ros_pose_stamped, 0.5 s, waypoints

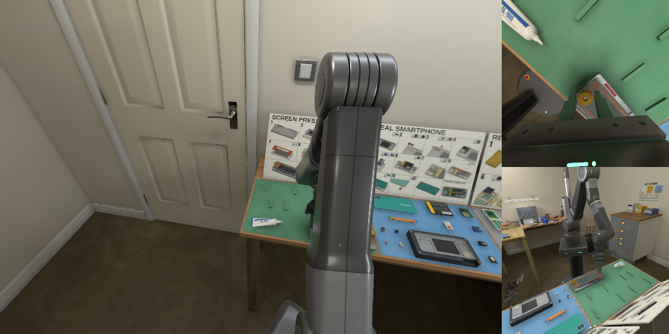R 461 171 51, 0 0 -100, 98 -19 0, 33. Base. Camera -99 52 726, 63 46 -63, 59 -81 0
pose: {position: {x: 0.4608, y: 0.1711, z: 0.0508}, orientation: {x: -0.773, y: -0.635, z: 0.001, w: 0.000}}
gripper: {position: 0.0333}
base: {forward: 0.0000, left: 0.0000, turn_left: 0.000}

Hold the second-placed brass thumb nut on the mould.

pose: {position: {x: 0.4610, y: 0.1711, z: 0.0504}, orientation: {x: -0.357, y: -0.934, z: 0.001, w: 0.001}}
base: {forward: -0.0001, left: -0.0001, turn_left: 0.000}
